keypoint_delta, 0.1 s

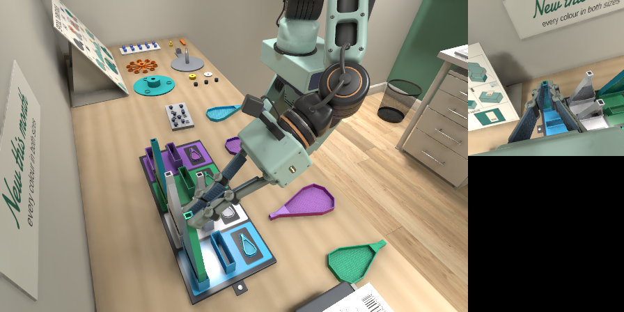R -44 355 250, -74 56 -37, -45 0 89, 11. Base. Camera 543, 2 68 73, 100 -3 0

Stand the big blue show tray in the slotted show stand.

R501506500495501510504501491 B500500500
